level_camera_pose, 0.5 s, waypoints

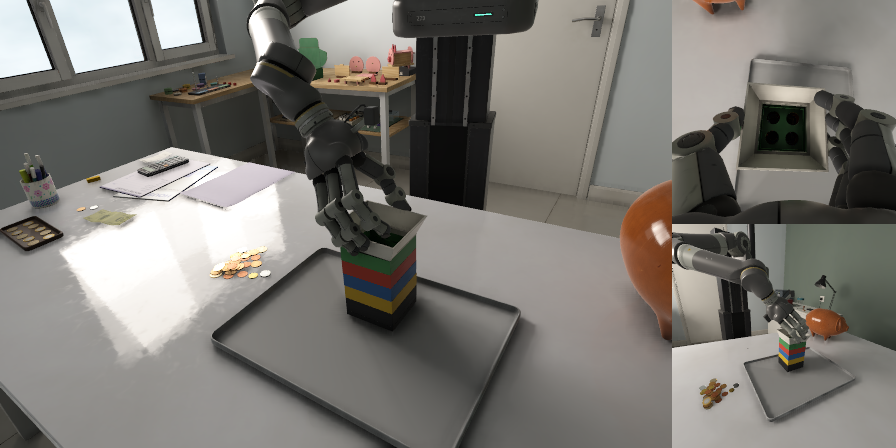R 47 330 610, 50 78 -38, -56 -4 -83, 110, tips 0 -65 176, 30 48 178, 0 68 178, -30 60 178. Base. Camera 1269, -4 48 88, 100 8 0
R512583403550578462444496417110t500500500i500500500m500500500r500500500 B500500500

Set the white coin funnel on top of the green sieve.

R512583402550578462444496417116t500496500i500504500m500504500r500504500
